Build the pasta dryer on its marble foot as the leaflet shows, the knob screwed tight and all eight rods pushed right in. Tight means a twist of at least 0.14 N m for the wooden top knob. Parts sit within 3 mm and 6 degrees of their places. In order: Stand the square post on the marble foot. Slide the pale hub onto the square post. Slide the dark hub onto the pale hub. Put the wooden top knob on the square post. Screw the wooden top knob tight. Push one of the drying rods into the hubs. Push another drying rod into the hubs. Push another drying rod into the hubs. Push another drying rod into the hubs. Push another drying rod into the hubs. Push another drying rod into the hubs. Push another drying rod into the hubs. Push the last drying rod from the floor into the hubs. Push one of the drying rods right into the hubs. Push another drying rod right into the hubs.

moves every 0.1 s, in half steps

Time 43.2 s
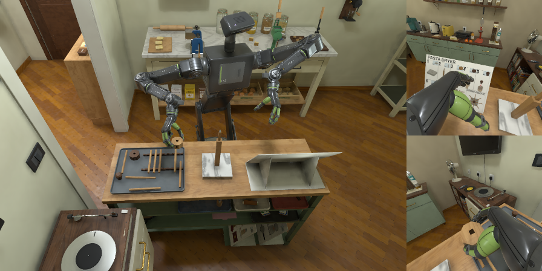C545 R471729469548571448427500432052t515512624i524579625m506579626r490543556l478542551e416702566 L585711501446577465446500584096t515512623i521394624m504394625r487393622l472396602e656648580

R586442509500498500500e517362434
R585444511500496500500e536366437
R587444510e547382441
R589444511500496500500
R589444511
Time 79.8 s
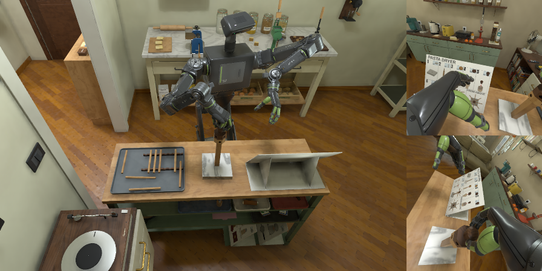C545 R526705473500600499594499466029t515524624i524568625m506568625r490543556l478542551e460706514 L585711501446576465446500584096t515512623i521394624m504394625r487393622l472396602e656648581

R499498502
hold
hold
hold
R500498504
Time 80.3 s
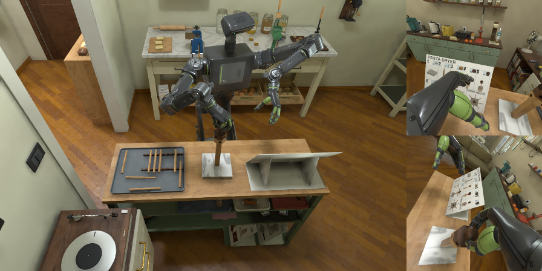C545 R526705473500600500594500466029t515524624i524568625m506568625r490543556l478542551e460706514 L585711501446576465446500584096t515512623i521394624m504394625r487393622l472396602e656648581

hold
hold
R499498502500544500500t501520495i499491498m500491497
R499498502500588500500t503530490i498486496m499486495r500500501
R500498504500602500500t503532488i498485495m499485494
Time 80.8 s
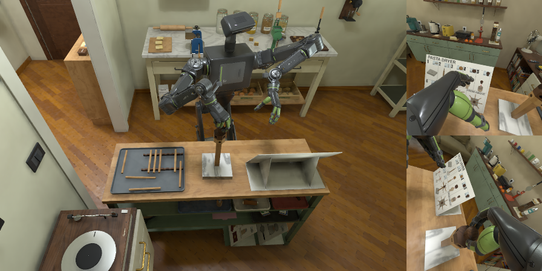C545 R526705473500600500572500430028t515525624i524567625m506568625r490543556l478542551e458706515 L585711501446576465446500584096t515512623i521394624m504394625r487393622l472396602e656648581

R500498504500602500500t504533488m499484494e506474492
R501496503500602500500i498484495r500500499e506444489
R502496501500602500500e509420487
R502498501498602499500e525410486
R500498504500602500500e542410486
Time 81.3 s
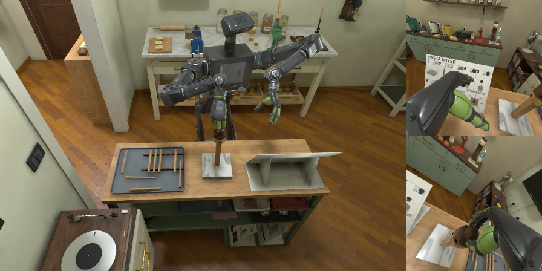C545 R526705473501600500483500402028t515525624i524567625m506568625r490543556l478542551e461690513 L585711501446576465446500584096t515512623i521394624m504394625r487393622l472396602e656648581

R501498503500598500500e547396493
R499498502499592502500e553386503
R497498501499594502500e561386512
R496496503498600499500e576396518
R496496503498602499500e585416520
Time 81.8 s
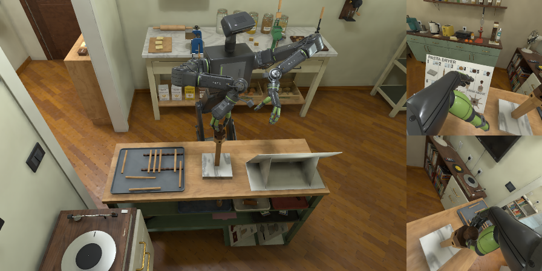C545 R526705473501600500411501455028t515525624i524567625m506568625r490543556l478542551e476661514 L585711501446576465446500584096t515512623i521394624m504394625r487393622l472396602e656648581

R496496503497602501500e589436520
R496496503499602502500e592452519
R496496503500602500500e592468519
R499496502498570499500e563484513
R499496502498528499500
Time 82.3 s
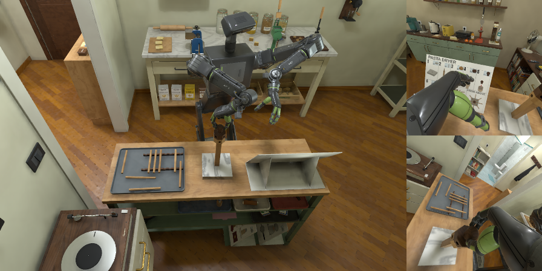C545 R526705473501600499406501534028t515525624i524567625m506568625r490543556l478542551e498649519 L586711500446576465446500584096t515512623i521394624m504394625r487393622l472396602e656647581

hold
hold
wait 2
Rt503529490i498485496m500485494
Rt501513497i499493499m500493498
Rt500499500i500501500m500501500
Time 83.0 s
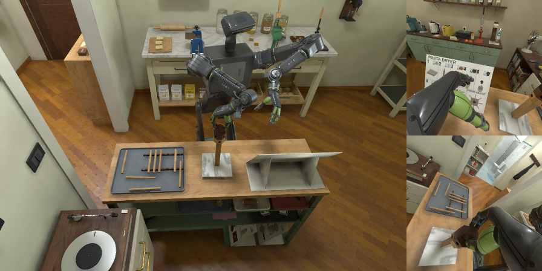C545 R526705473501600499406501534029t515524624i524568625m506568626r490543556l478542551e498649519 L585711501446576465446500584096t515512623i521394624m504394625r487393622l472396602e656647581

Rt500497500i500503500m500503500
Rt500496500i500505500m500504500
Rt500490500i500511500m500510500r500499502l500499501
Ri499508500m500508500r500498506l501498506
Rt500495500r500499505l500499504
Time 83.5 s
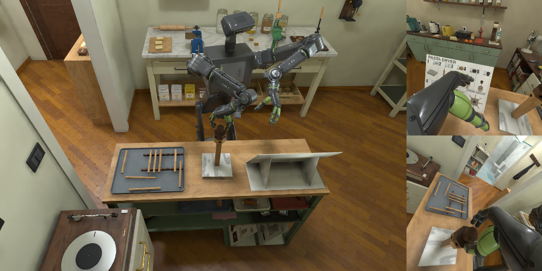C545 R526705473501600499406501534049t515514624i524578625m506578626r490541560l478540554e499649519 L585711501446576465446500584096t515512623i521394624m504394625r487393622l472396602e656647581

Rr500499503l500499503
Rt500501500m501500500r500498503l500500502
Rr500498504
R498498504500470500500
R496498503500428500500l500500502
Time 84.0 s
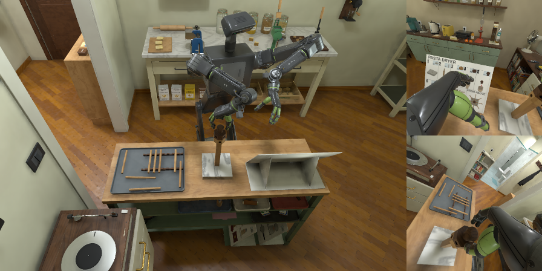C545 R526705473501600499402501517049t515515624i523579625m507579626r490539565l478540557e497648519 L585711500446576465446500584096t515512623i521394624m504394625r487393622l472396602e656647580

R496496503499406502500r500501501e454466523
R498496504499400502500r500501501
R498498504499400502500l501500501
R497500501500402500500e423490518
R497500501502402501500e409514508
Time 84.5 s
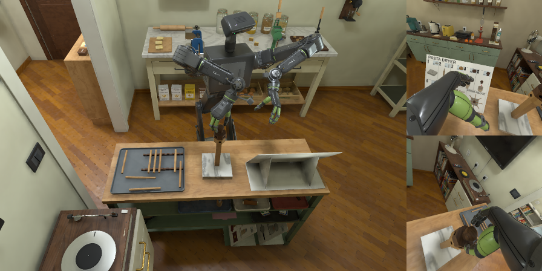C545 R526705473501600499429499430049t515515624i523579625m507579626r490540566l479540559e480641526 L585711501446576465446500584096t515512623i521394624m504394625r487393622l472396602e656648581

R499498502502400501500l500499501
R499500502500402500500
R498498504500402500500
R498500504500400500500e412548517
R499500502500400500500
